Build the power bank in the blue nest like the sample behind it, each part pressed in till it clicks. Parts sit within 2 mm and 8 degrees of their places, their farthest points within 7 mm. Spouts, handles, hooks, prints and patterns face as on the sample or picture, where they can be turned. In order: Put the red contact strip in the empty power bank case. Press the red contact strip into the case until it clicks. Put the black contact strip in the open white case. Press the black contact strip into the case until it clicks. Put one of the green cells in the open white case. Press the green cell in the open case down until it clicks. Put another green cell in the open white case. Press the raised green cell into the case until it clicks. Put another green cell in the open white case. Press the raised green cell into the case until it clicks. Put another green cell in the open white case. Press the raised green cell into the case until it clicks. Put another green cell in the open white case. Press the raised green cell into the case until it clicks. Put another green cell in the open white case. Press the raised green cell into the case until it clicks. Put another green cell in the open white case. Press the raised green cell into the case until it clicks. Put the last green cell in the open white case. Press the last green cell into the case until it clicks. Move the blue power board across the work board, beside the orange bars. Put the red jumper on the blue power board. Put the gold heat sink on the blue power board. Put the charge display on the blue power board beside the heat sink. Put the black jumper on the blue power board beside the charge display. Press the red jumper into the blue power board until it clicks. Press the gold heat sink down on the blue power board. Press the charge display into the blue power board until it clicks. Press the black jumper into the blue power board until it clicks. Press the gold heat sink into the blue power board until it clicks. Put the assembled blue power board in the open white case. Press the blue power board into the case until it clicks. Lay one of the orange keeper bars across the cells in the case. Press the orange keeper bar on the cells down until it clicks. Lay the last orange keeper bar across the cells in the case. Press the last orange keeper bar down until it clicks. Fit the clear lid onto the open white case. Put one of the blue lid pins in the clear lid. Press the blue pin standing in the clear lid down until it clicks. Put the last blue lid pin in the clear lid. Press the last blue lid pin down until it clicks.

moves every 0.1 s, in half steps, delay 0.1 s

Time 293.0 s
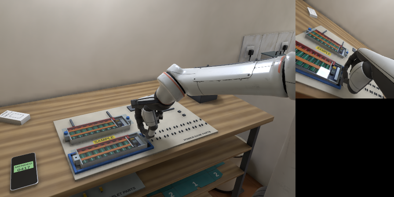C527 R504625424499600501461499592000t524558652i528573655m508562597r486558586l470557578e592533324

R501540497m501500496r500501496l501501497
R505538496m500500496r500501496l500501497
R505538496m500501496r500501497l500501497
Rr500501497l500501498
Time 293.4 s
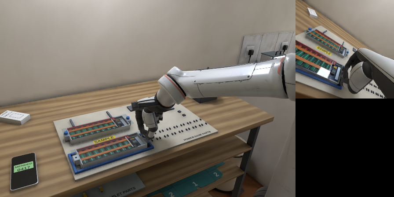C527 R504626424498600501461498592000t524559651i527573653m509563592r486560582l469558574e592533325

Rt500499504i499501504m500499514r500497513l501497511
R505534496t501493504i499508504m500498511r500498509l501497508
R505512496t500491504i498511504r500499506
R506490500t501493504i498511504m500500503r500500503l500500503
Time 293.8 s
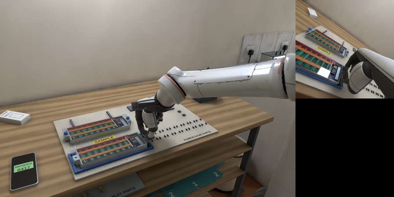C527 R504626424498600500461499592000t524556652i527576653m509561601r486558590l470556581e592533324

R512480521t500491503i497515504m500500503
R518480544t500494501i498509501m500500503r500500503
R529488568i500502500m499501502
R538490586t500499500i500497499
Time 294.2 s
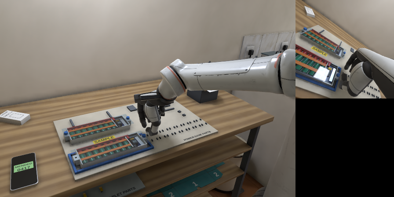C527 R508623433500600499461500592007t524547655i525589657m509562605r486557593l469556584e588532326

R542492600m500500501
R544494603
R545494607
R545494607i500499500
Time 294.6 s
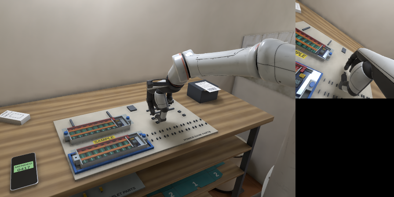C527 R516622452499600498461501592006t524547655i525587657m509561605r486557594l469556584e581531334

R544496605
R546498604
R544498605
R544498605
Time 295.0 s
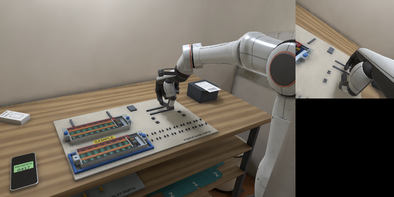C527 R525621476499600498461501592006t524547655i525587657m509561605r486557594l470556584e574532350

R544500605
R543502601
R536504589
R530506570
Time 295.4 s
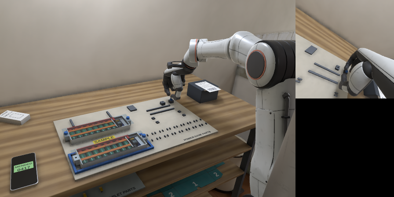C527 R535622499499600498461501592006t524547655i525587657m509561605r486557594l469556584e572537369

R521510546
R510510522
R503504508
hold
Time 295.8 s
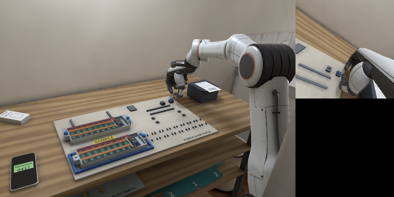C527 R538624508499600499461501592006t524547655i525587657m509561605r486557594l469556584e572541379

R499498498
hold
hold
hold
hold
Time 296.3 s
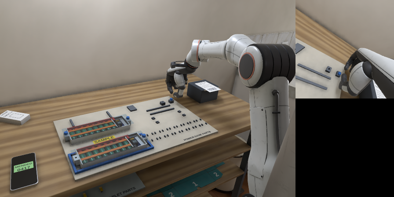C527 R538624508499600500461500592006t524547655i525587657m509561605r486557594l470556584e572541379

R501498496
hold
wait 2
R495504498499500498500
R489512493
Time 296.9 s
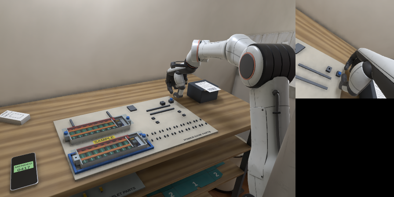C527 R538624507499600500461500592006t524547655i525587657m509561605r486557594l469556584e572541379

R487514492
R491512493
R494512496
R499514498
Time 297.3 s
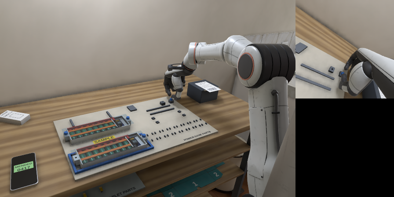C527 R536627506500600499461501592006t524547655i525587657m509561605r486557594l470556584e571541379

R501510497
hold
hold
Rt500502500i500497500
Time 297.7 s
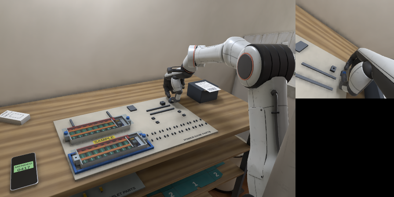C527 R536629506500600499461501592006t524547655i525587657m509561605r486557594l470556584e571541379

R500498500t500504500i501495500
Rt500504500i501495500
Rt500504500i501495500
Rt500503500i500495500
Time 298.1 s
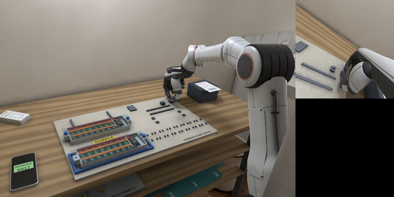C527 R535629506500600499461501592000t524551655i526582657m509561605r486557594l470556584e571541379

Rt500503500i500495500
Rt500500499i500498499
Rt501503497i501496496m500500497r500500497l501500498
Rt501507496i501493495m500499495r500500496l501501496
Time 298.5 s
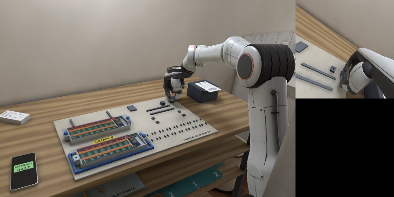C527 R535629506500600499461501592000t524551655i526580658m509561605r486557593l470556584e571541379

Rr500500496
Rt501508496m500500495r500500496l501501496
Rm500500495r500500496l501501497
Rm500500496r500501496l500501497
